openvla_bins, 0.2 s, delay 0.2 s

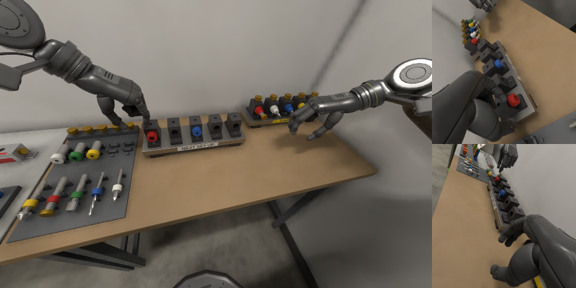R 254 -32 423, -33 70 63, -92 -37 -7, 40, tips 15 19 125, 23 74 125, 6 75 125, -10 40 66, -21 39 60. L -211 -50 370, -12 62 77, -96 13 -25, 18, tips 15 -24 124, 15 -70 125, 6 -43 74, -10 -40 66, -22 -39 60. Base. Head -15 31. Camera 362, 7 -69 -72

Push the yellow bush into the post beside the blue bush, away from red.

128 128 128 128 128 128 107 128 128 128 128 128 128 128 128 128 128 128 128 128 128 128 95 133 124 118 116 140 52 128 128 128 128 128 128 128 128 128 128 128 128 128 128 128 128 128 128 128 128
